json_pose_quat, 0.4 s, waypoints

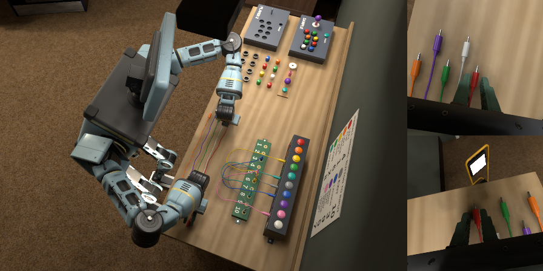R 418 -293 29, 1 -62 -79, -100 -2 0, 20. L 415 246 26, 1 39 -92, 100 -1 1, 20. Base. Camera 612 -593 1396, -18 45 -87, 93 36 -1
{"right": {"position": [0.418, -0.293, 0.029], "rotation": [0.229, 0.674, -0.663, 0.231], "gripper": 0.020}, "left": {"position": [0.415, 0.246, 0.026], "rotation": [0.135, -0.694, -0.692, -0.144], "gripper": 0.020}, "base": [0.000, 0.000, 0.000]}

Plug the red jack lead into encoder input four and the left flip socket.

{"right": {"position": [0.417, -0.293, 0.015]}, "left": {"position": [0.415, 0.246, 0.013], "rotation": [0.134, -0.694, -0.692, -0.144]}}
